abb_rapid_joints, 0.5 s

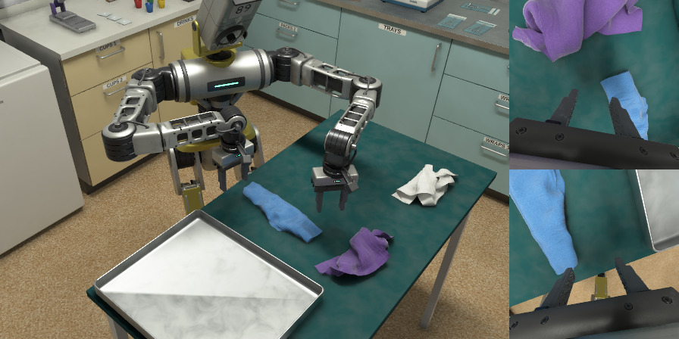R joints 92 27 -88 120 92 -91 73, 332 -52 84, 0 0 -100, 33 -95 0, 67. L joints 93 30 -90 77 92 -92 34, 527 157 91, 0 0 -100, -22 -98 0, 52. Torso joints 363. Base. Camera 1401 -387 1003, -74 27 -62, 34 94 1
T_ROB_R: MoveAbsJ [91.8,27.2,-88.5,119.5,92.5,-91.3,73.3], vmax, fine, tool0;
T_ROB_R: g_MoveTo 66.8;
T_ROB_L: MoveAbsJ [92.6,30.2,-89.6,77.3,91.8,-92.1,34.3], vmax, fine, tool0;
T_ROB_L: g_MoveTo 52.1;
Set_torso [362.6];
Set_base [0.0,0.0,0.0];

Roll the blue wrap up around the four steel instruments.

T_ROB_R: MoveAbsJ [91.8,18.8,-89.7,116.5,91.8,-90.3,76.0], vmax, fine, tool0;
T_ROB_R: g_MoveTo 63.8;
T_ROB_L: MoveAbsJ [92.0,28.1,-91.7,78.5,91.9,-89.6,55.3], vmax, fine, tool0;
T_ROB_L: g_MoveTo 56.1;
Set_torso [361.5];
Set_base [0.0,0.1,0.0];
